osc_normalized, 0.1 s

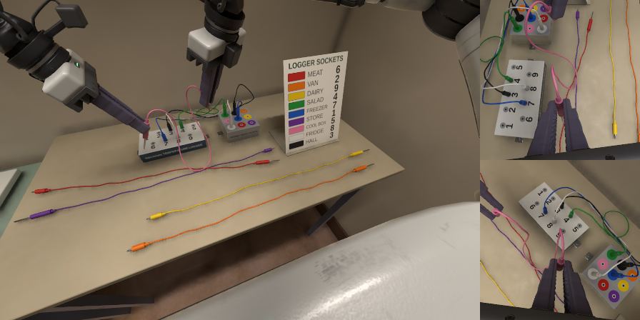R 560 -80 1073, 28 24 -93, 65 -76 0, 11. L 538 94 1046, 9 -41 -91, -98 -21 0, 12. Base. Camera 143 -26 1303, 61 -22 -76, -34 -94 0

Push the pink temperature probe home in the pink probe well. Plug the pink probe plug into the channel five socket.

[0.172, 0.070, -0.011, 0.072, -0.102, -0.106, 1.00, 0.000, 0.000, 0.000, 0.000, 0.000, 0.000, 1.00, 0.000, 0.000, 0.000]
